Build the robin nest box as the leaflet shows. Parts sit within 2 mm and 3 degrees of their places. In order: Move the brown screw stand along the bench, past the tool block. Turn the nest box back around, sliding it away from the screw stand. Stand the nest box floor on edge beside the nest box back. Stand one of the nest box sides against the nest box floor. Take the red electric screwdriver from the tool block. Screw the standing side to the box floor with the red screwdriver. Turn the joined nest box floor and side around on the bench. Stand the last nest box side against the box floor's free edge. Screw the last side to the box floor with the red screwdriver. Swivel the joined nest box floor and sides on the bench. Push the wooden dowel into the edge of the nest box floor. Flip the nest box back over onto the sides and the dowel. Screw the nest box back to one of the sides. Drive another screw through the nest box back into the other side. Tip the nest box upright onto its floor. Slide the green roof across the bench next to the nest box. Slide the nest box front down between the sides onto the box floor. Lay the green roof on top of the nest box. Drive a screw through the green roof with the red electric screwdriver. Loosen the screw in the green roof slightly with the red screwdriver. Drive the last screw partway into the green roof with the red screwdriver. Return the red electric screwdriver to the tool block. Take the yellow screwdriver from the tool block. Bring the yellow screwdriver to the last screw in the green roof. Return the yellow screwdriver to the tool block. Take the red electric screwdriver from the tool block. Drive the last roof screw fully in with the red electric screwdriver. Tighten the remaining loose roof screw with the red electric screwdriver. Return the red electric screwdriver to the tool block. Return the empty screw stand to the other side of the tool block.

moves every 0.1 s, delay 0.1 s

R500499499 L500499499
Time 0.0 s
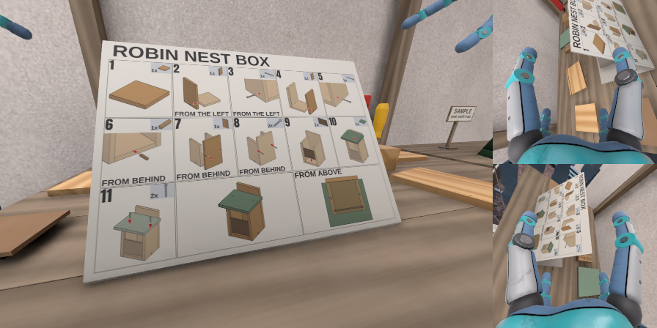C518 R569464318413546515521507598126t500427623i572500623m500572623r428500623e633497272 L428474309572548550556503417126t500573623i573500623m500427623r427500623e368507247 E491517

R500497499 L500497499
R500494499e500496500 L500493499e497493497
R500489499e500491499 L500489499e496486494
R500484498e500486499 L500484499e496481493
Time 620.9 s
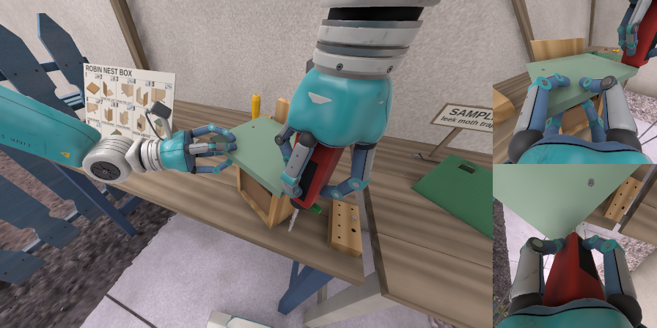C542 R520541286500600500565500424035t500476622i522500622m500524622r474500622e591476277 L493551316599501514511430430017t500518622i519500622m500487623r487500622e390499297 E512542

hold
hold
R500497498501498500500 L501498498500501499500
R502495496501495500500 Lt500465470i454499446m500544440r543499442
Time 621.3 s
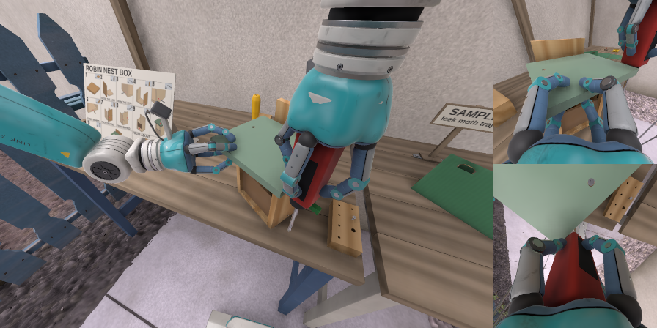C542 R520541286500600501565501424035t500476622i522500622m500524622r474500622e592476277 L493551316599501514511430430017t500518622i519500622m500487623r487500622e390498297 E512542

R505488494500491501500
R507480493500488501500
R505470493500484500500
R503461495500482500500
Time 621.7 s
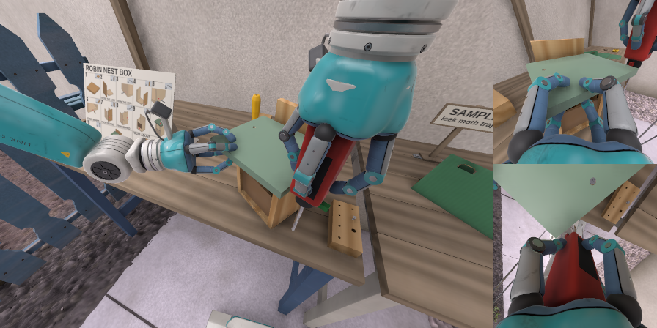C542 R522536284499600501576501435034t500476622i522500622m500523622r474500622e595471276 L493551315599501513511430430017t500518622i519500622m500487623r487500622e390498297 E512542

R500453497500481500500
R500450498501481500500
R500452502500480500500
R502458507500481500500
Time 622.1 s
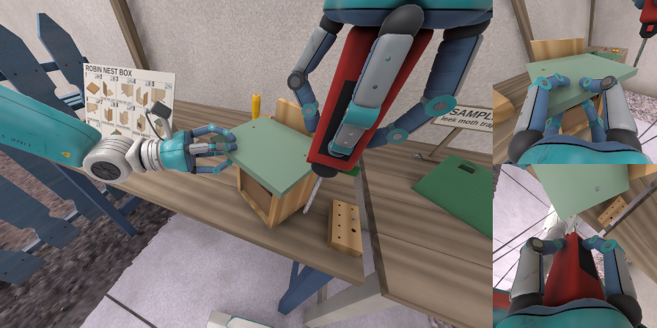C542 R523516283499600501591502459034t500476622i522500622m500523622r474500622e596460276 L493551315599501513511430430017t500518622i519500622m500487623r487500622e390499297 E512542

R503468517500481500500
R505478527500481501500
R507489536500481501500
R507497539501482500500
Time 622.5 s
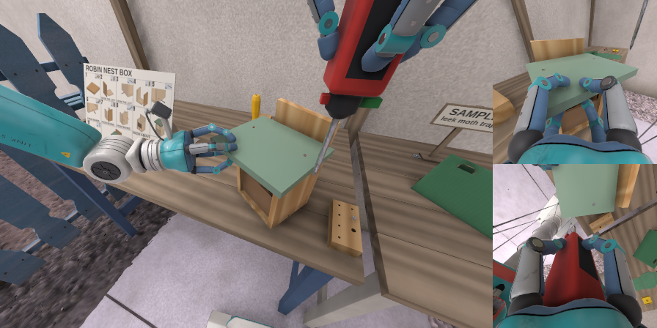C542 R525505293498600500599502486034t500476622i522500622m500523622r474500622e596456275 L493551315599501514511430430017t500518622i519500622m500487623r487500622e390499297 E512542

R506504535501485500500
R504507528501488500500
R503508518500493500500
R501508509500496500500
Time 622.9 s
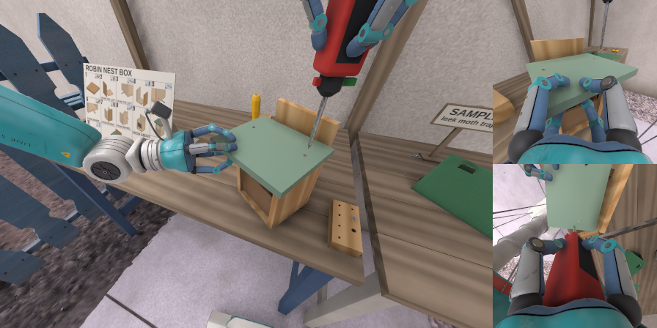C542 R527508307498600500600502506034t500476622i522500622m500523622r475500622e594459276 L493551315599501513511430430017t500518622i519500622m500487623r487500622e390498297 E512542

R500506502
R500503499
R500500498
hold
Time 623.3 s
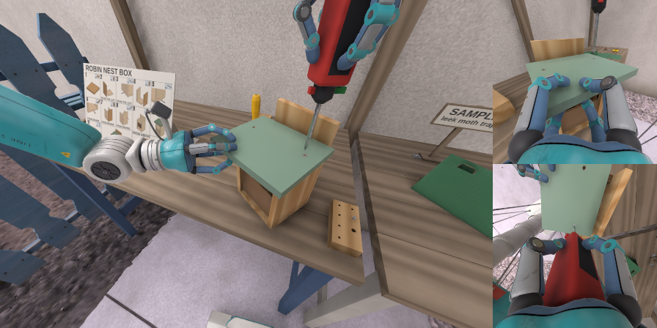C542 R528511309498600500600502509034t500476622i522500622m500523622r474500622e594461276 L493551315599501513511430430017t500518622i519500622m500487623r487500622e390498297 E512542

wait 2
R500499498
R501500498
R501501498
R501501498
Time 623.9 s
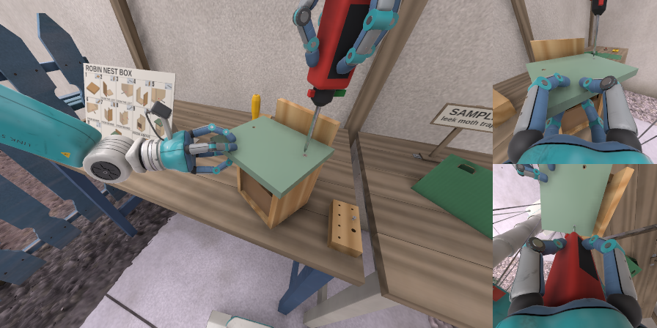C542 R528512309498600500600502508034t500476622i522500622m500523622r474500622e594461276 L493551315599501513511430430017t500518622i519500622m500487623r487500622e390498297 E512542

R501501498
R500501498
R500501498
R500501498
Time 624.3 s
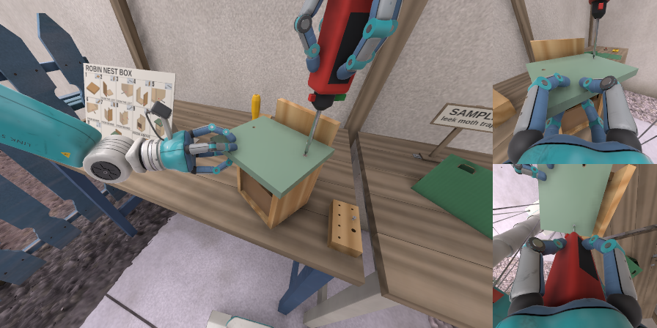C542 R528513308498600500600502508034t500476622i522500622m500523622r474500622e594462276 L493551315599501513511430430017t500518622i519500622m500487623r487500622e390498297 E512542

R500500499
R500500499
R500498499 L500498499500500499500
hold
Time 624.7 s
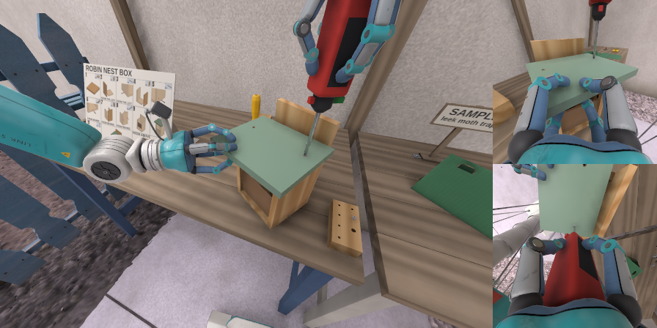C542 R528514308498600500600502509034t500476622i522500622m500523622r474500622e594462276 L493551315599501514511430430017t500518622i519500622m500487623r487500622e390499297 E512542

hold
hold
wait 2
R500503499 Lt500466471i454499446r543499442
R500507498
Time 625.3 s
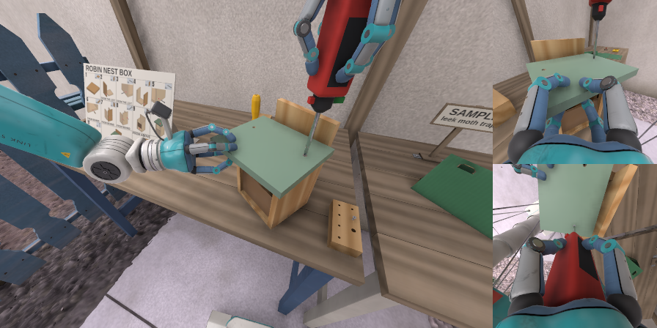C542 R528514308497600500600503509034t500475622i522500622m500523622r474500622e594462276 L493551315599501514511430430017t500518622i519500622m500487623r487500622e390499297 E512542

R500507498
R500507499
hold
hold
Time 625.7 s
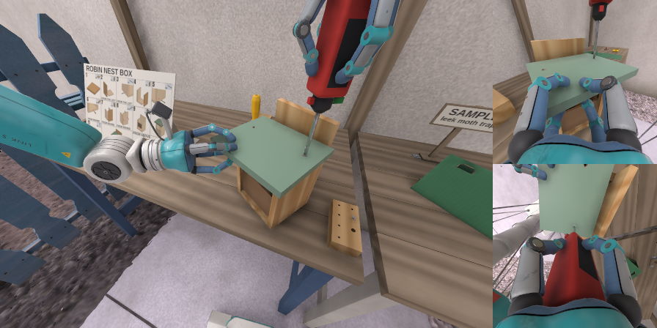C542 R528514309498600500599502510034t500476622i522500622m500523622r474500622e595463277 L493551316599501514511430430017t500518622i519500622m500487623r487500622e390499297 E512542

hold
R500506499 L500498499
R500502499
R500498499
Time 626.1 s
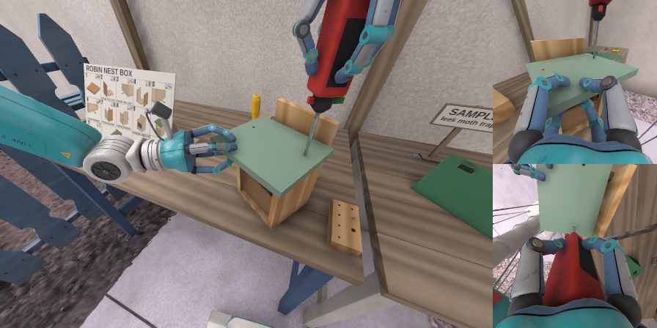C542 R528514309498600500600502508034t500476622i522500622m500523622r474500622e594463277 L493551315599501514511430430017t500518622i519500622m500487623r487500622e390499297 E512542

R500494498
R500491498
hold
Li454499446r543499442
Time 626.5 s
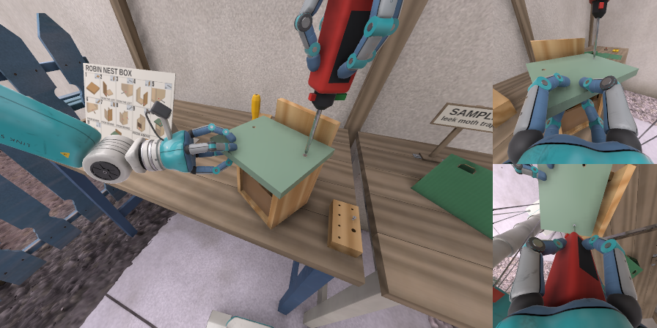C542 R528512308498600500600502508034t500476622i522500622m500523622r474500622e594462276 L493551315599501514511430430017t500518622i519500622m500487623r487500622e390499297 E512542

Li454499446r543499442
Lt500466472i454499446r543499442
Li454499446r543499442
R499498499500504500500 Li454499445m500544439r543499441
R499499499500508500500
R500499499500507500500
